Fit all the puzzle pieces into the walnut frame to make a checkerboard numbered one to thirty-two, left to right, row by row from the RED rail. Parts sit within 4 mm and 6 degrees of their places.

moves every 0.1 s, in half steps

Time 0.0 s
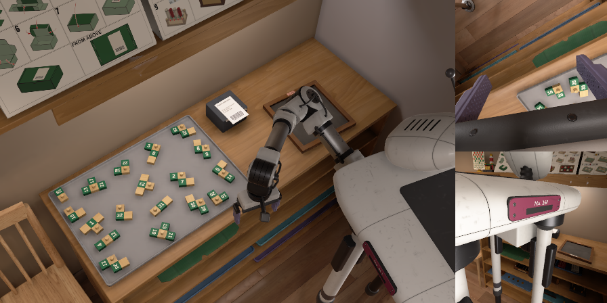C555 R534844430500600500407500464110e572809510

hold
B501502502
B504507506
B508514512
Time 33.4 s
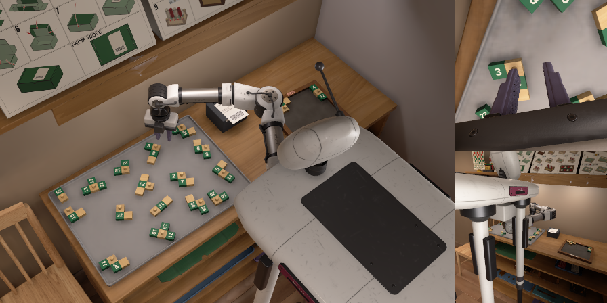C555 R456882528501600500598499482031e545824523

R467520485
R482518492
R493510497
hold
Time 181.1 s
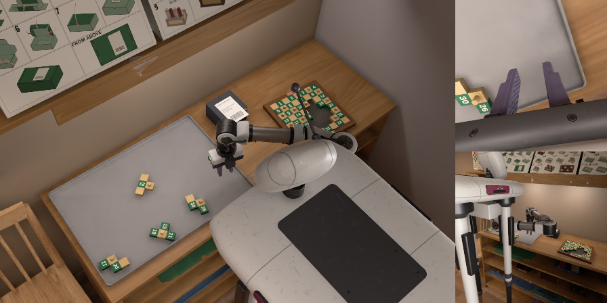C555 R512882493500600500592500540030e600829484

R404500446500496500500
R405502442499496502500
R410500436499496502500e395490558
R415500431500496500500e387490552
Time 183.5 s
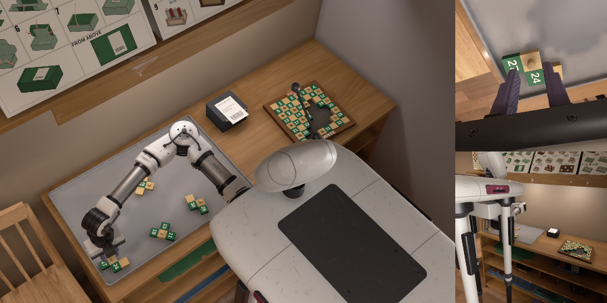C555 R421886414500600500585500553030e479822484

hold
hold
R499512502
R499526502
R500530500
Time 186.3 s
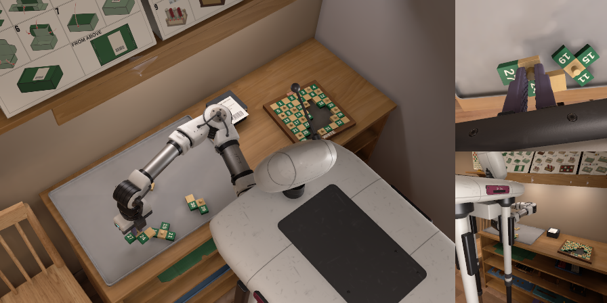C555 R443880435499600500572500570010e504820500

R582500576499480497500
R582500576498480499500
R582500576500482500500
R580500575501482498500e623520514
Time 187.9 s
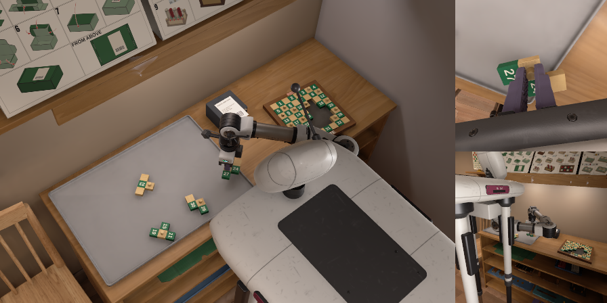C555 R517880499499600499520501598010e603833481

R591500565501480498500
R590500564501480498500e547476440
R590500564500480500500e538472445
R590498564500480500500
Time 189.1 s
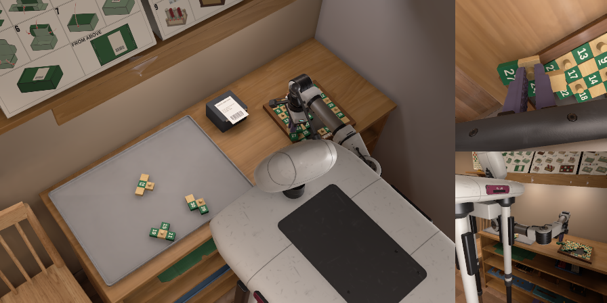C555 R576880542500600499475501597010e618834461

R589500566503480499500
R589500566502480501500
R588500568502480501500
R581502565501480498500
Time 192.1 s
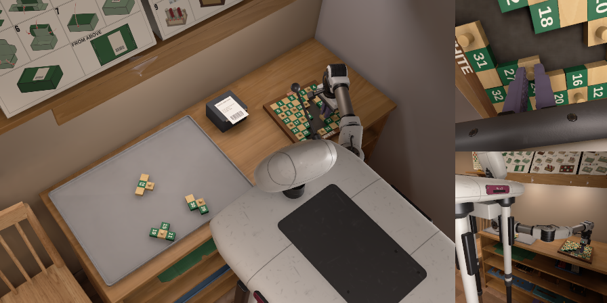C555 R609891567500600500448500586010e608837476

hold
hold
hold
hold
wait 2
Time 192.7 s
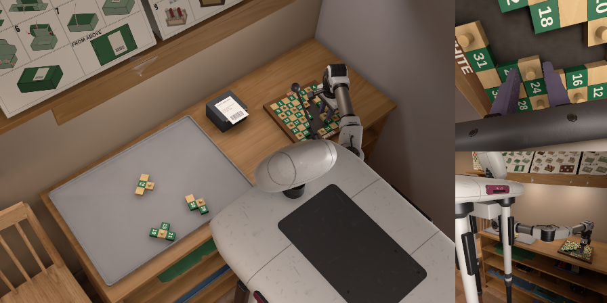C555 R609891567500600500449500586030e608837476

R500486500
R497472497
R484464486500496500500
R469466475500492500500
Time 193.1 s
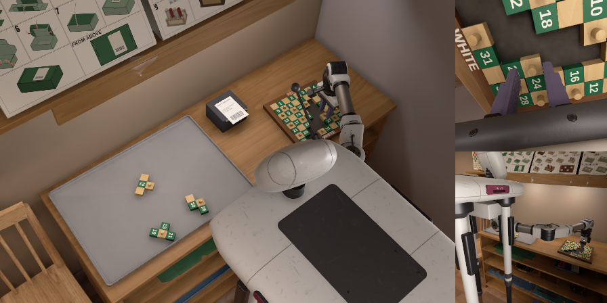C555 R608888566500600500448500586030e609835475

R449472462500488500500
R433480448500484500500e528502462
R422490439500482500500
R415498435499482502500
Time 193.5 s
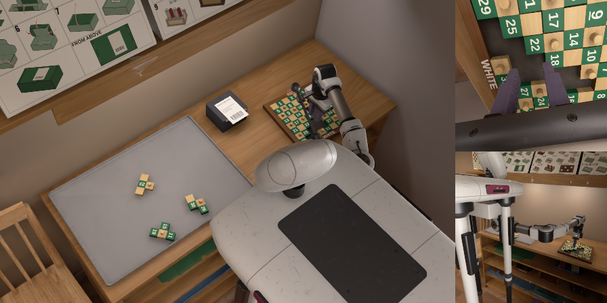C555 R596882557501600501440500580030e615834467

R412500432497484501500
R412500432497484501500
R413500435499482502500
R411502434499482502500
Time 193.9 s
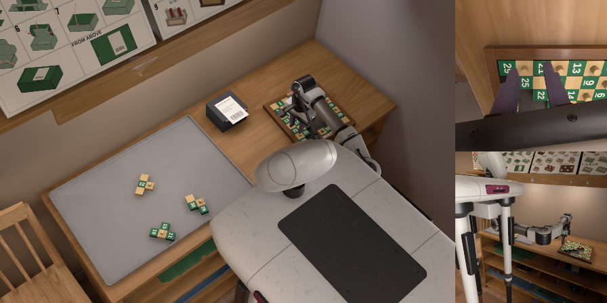C555 R575882541501600501429500570030e618835461

R411500434497484501500
R410500436497484501500
R410500436499482502500
R410500436499482502500e494510513
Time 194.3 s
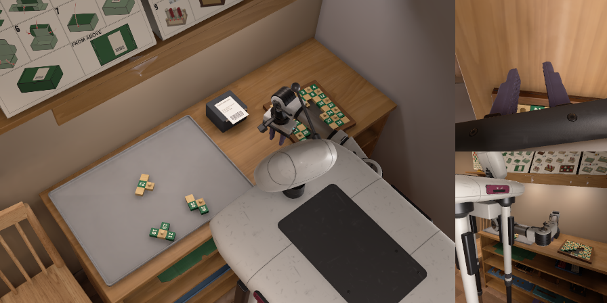C555 R556882526500600500420500561030e619835460

R410500438499484502500
R410502438500484500500
R410502438498482499500
R410500438497482501500
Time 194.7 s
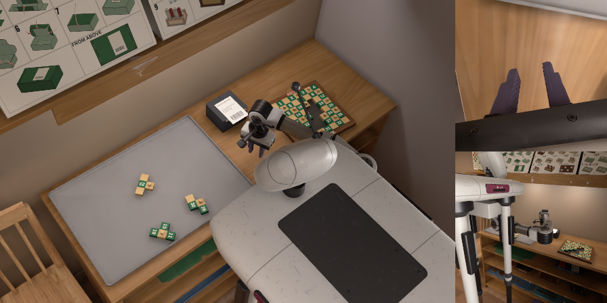C555 R537882512501600501413501550030e615835467

R409500439499484502500
R411500440499484502500
R411498440499482502500
R409500439500482500500
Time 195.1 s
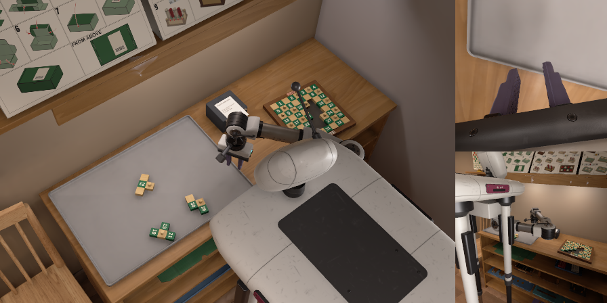C555 R520882500500600500408500540030e606833479

R408500441500482500500
R408500441497484501500
R410500442497484501500
R412500438500482500500
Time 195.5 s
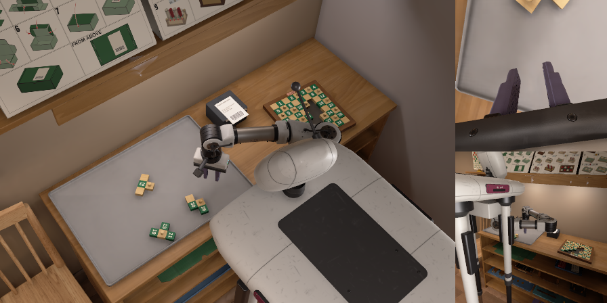C555 R497882486501600500404501526030e588830494

R413500435500482500500
R417500430499484502500
R422500425499484502500
R429500420499482502500
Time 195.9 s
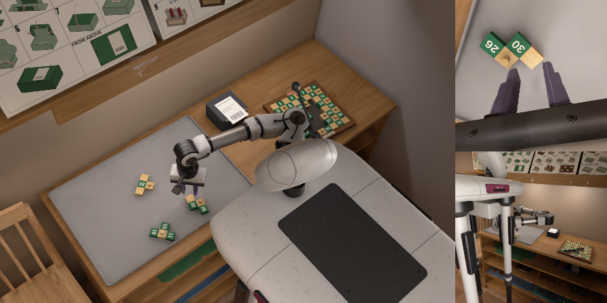C555 R481882472500600500401500515030e564827504

R436500414500482500500
R441500412500484500500e380494514
R446502415499484502500
R453504420499484502500
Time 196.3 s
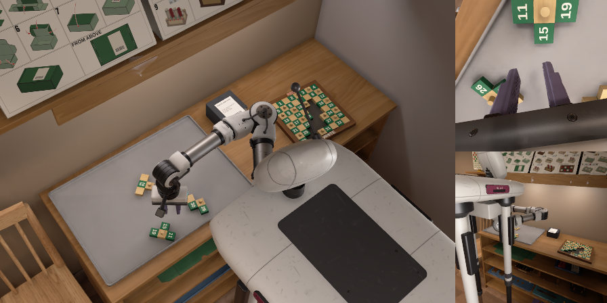C555 R466882451500600500400500501030e538825508

R462508433500484500500
R471512447500488500500
R482514468499492502500
R490514482
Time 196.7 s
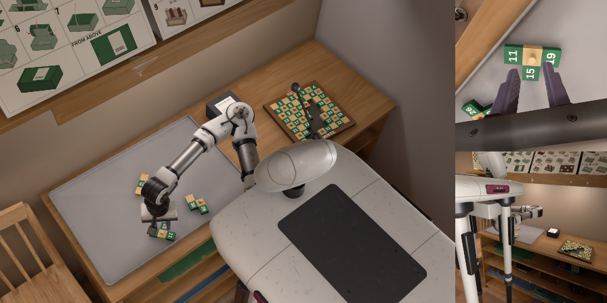C555 R460884439501600501400501492030e522825506

R494508493
R499504497498498499500
hold
R500500500500500500500
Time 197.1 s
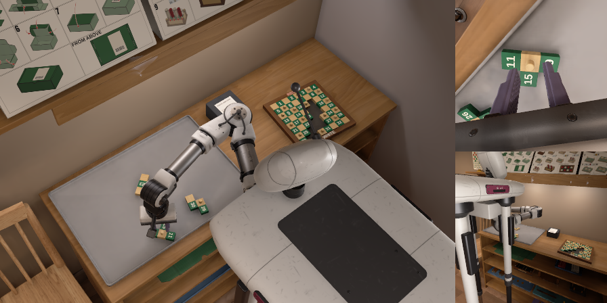C555 R460886438500600500400500490030e521826506

hold
R500502500
R504512502
R505524502
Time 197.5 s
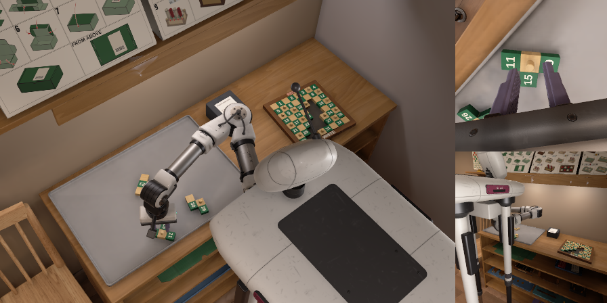C555 R460887438500600500400500490030e521826506

R502528501
R500524500
R500514500
hold
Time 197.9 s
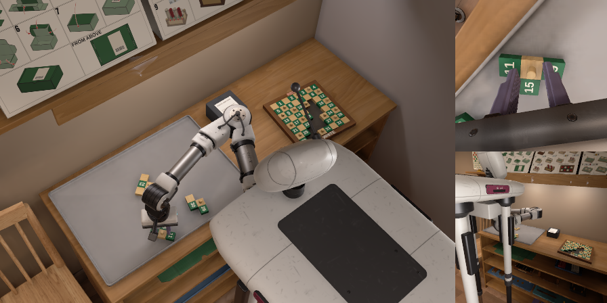C555 R460892438500600500400500490030e521828506

R500500500
R500500500500500500470
hold
hold
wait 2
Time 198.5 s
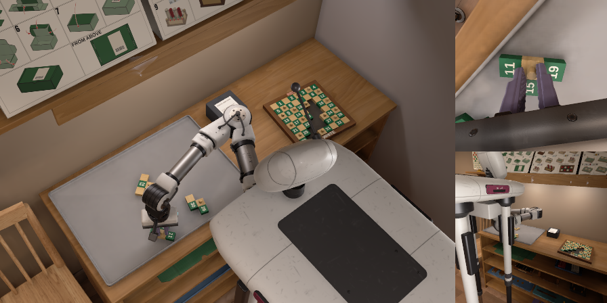C555 R460892438500600500400500490011e521828506

hold
hold
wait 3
R500486500
R500470500
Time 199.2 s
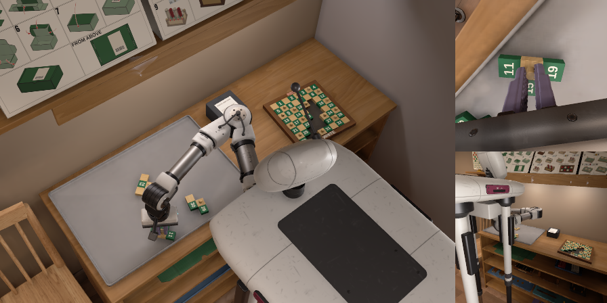C555 R460890438500600500400500490010e521828506

R501460503500502500500
R503456508500506500500
R512462523500520500500
R523472541500534500500
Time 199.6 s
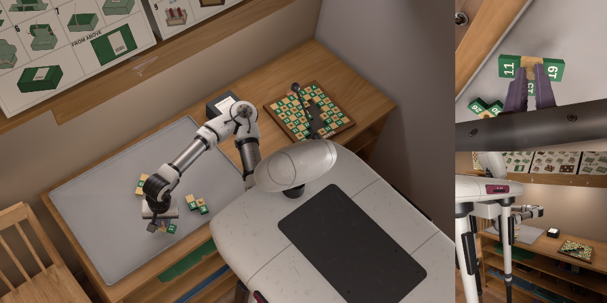C555 R462881442500600500400500501010e525823506

R536482562500546500500
R544490579500556500500
R551498587501560498500
R555500588501558498500e614508490
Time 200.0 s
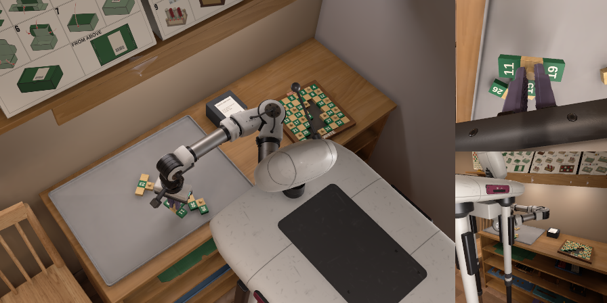C555 R472880459500600500409500541010e547822507

R562500587500558500500
R568500583500558500500
R575500577501558498500
R579500573501560498500
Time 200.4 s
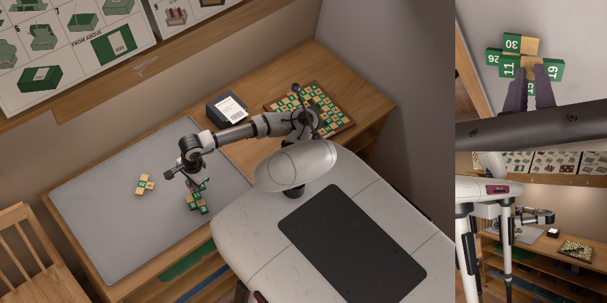C555 R485880475500600499431501573010e572824501

R583500570503560499500
R583500568503558499500
R583500568500558500500
R583500568500558500500
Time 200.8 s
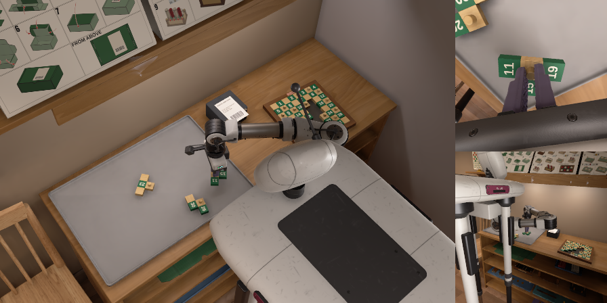C555 R503880491499600500470500595010e594824488

R583500568501558498500
R583498568501558498500
R583500568500558500500
R583500568500558500500
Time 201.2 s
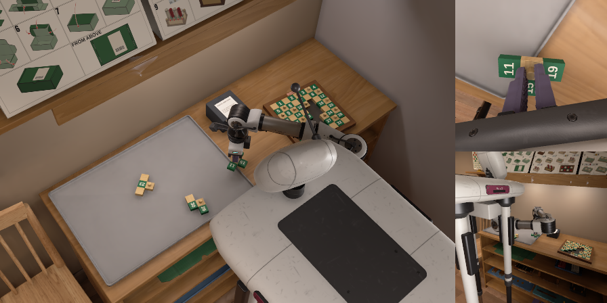C555 R521880506499600500514501599010e607824475

R583500570501558498500
R583500570501560498500e523504469
R583500570501560498500
R583500570501558498500
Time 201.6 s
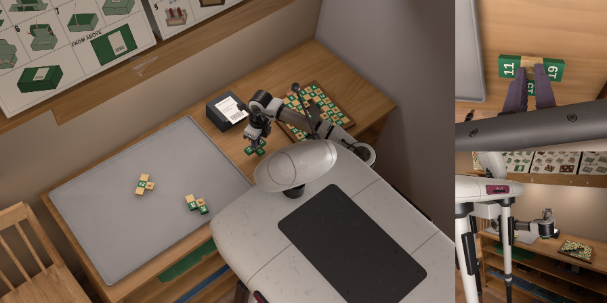C555 R541880523500600499560501580010e613824468

R582500572501558498500
R582500572503558499500
R582500572503558499500
R580500571500558500500
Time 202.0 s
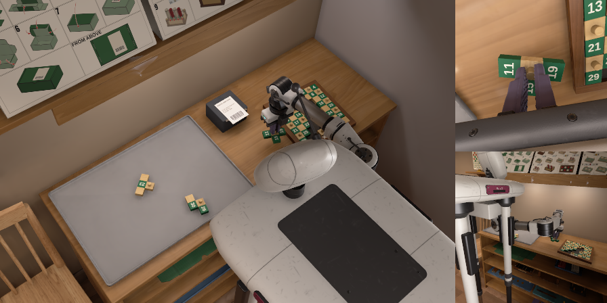C555 R559880539500600500589500546010e614824466

R579500573500558500500
R579500573501558498500
R579500573501558498500
R578500575501558498500
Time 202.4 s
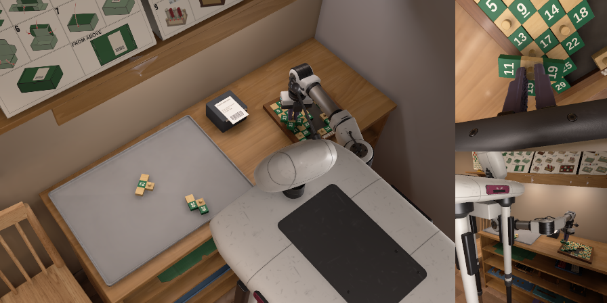C555 R577880555499600499600501503010e612824470

R577500576503560499500
R578500575503558499500
R574502570501558498500
R565504564501558498500
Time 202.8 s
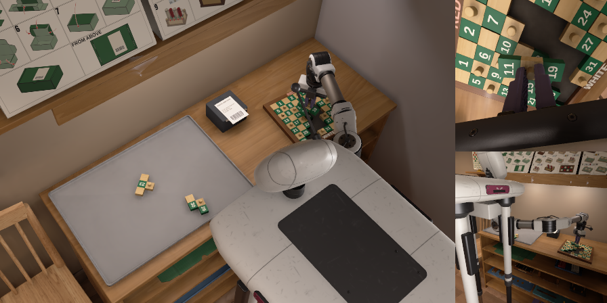C555 R593880570499600500592500460010e605825479

R553508552501550498500
R540512542501540498500
R524514529501528498500
R512514516501516498500
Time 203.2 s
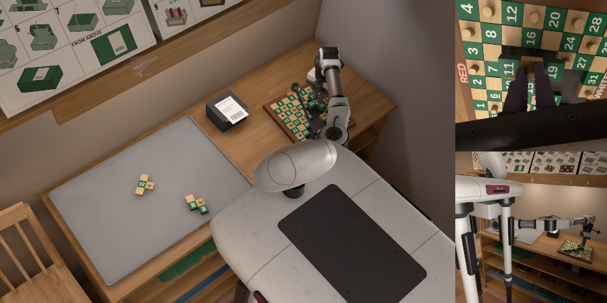C555 R601882578500600500578500437010e596827487

R506508507
hold
hold
hold
R496514500
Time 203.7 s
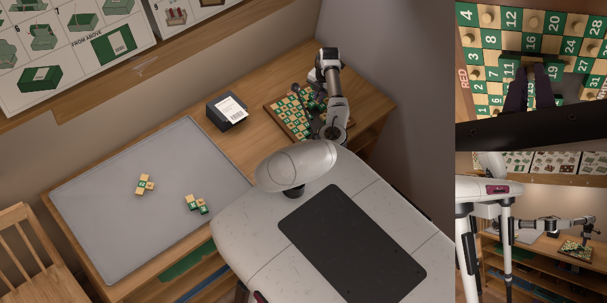C555 R602883579500600500576500435010e595828488

R495524502
R497524501
R499518502
R500518500
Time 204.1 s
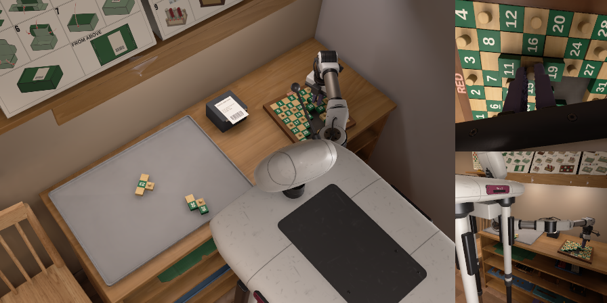C555 R601888579500600500576500436010e596830488

R500518500
R500520500
R499514502
R500506500
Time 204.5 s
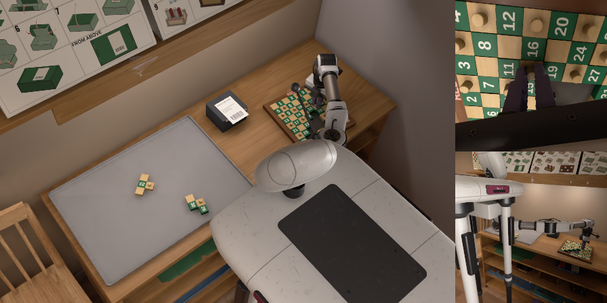C555 R601891579500600500576500436010e596832488

hold
hold
hold
R500500500502502501520
hold
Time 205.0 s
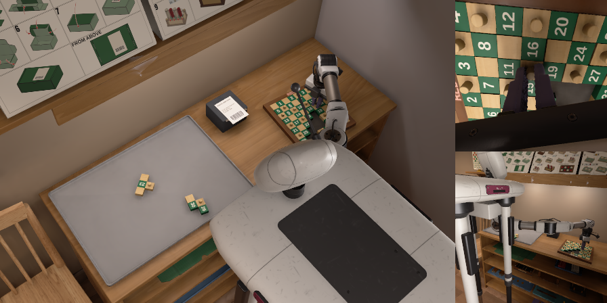C555 R601891579500600501576500435010e596832488

R500500500500500500500
hold
hold
hold
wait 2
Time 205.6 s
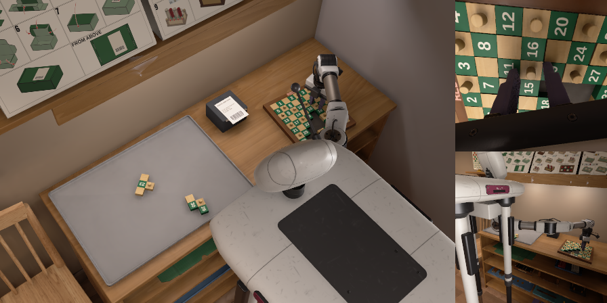C555 R601891579500600500576500435030e596832488

R498484499
R495470496500498500500
R483464488500492500500
R470468480500486500500
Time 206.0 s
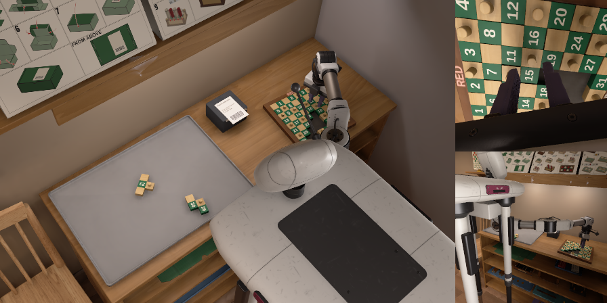C555 R599885577500600501579500438030e597829486

R448472470500480500500
R428478459500474500500
R417484450500470500500
R413486445499470502500e526492472
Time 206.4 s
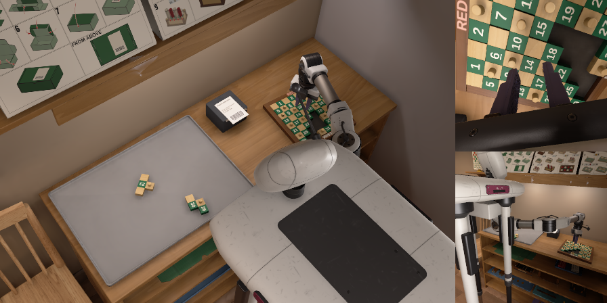C555 R583881568501600501589500455030e604824479

R408490446497470501500
R408494446497470501500
R408496446499470502500
R408498446499470502500
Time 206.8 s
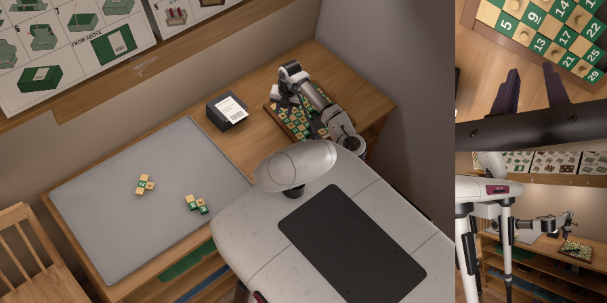C555 R564879556500600501597500476030e607823475

R408498446499470502500
R408500446499470502500
R408500446498472499500
R407502447498472499500
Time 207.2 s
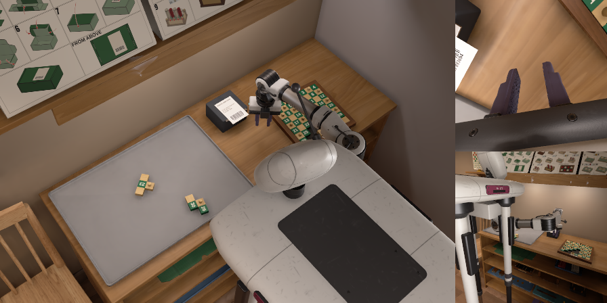C555 R544879544501600501600499498030e606821476

R408502446499470502500
R408502446499470502500
R408502446499470502500e471504531
R410502446499470502500e471506531
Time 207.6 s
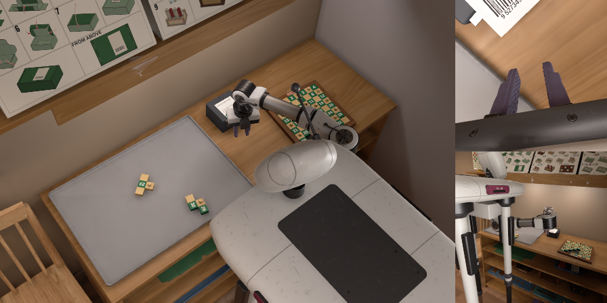C555 R526880533500600501598500518030e601821481

R410502446499472502500e466500533
R410502446498472499500e456500539
R410502446498470499500
R410502446500470500500
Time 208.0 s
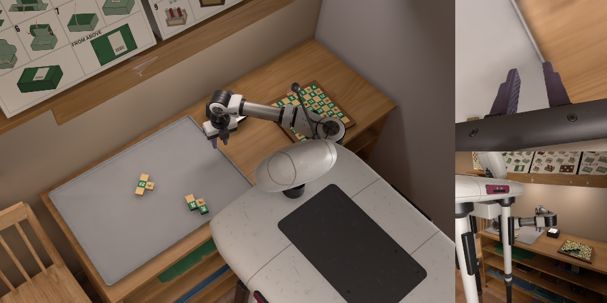C555 R507880521500600500592500539030e592821489

R410502446499470502500
R410500446499470502500
R408502446500472500500
R408502446500472500500
